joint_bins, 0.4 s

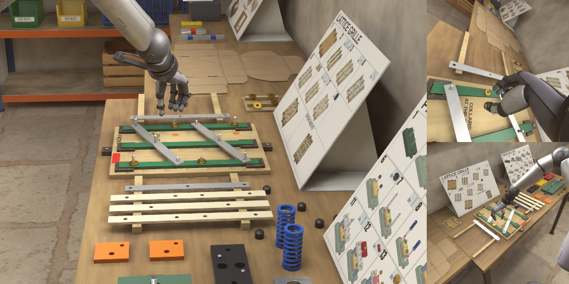R joints 137 33 10 106 14 -15 -70, 501 -150 75, -8 9 -99, 77 63 -1, 28, tips 13 19 105, 18 60 105, 4 59 105, -10 60 102. Torso joints 728. Base. Camera 113 -1562 628, 30 86 -40, 94 -33 1

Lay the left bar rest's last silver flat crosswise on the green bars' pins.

83 97 162 54 119 58 95 89 128 128 128 128 128 128 128 128 128 128 128 128 128 128 128 128
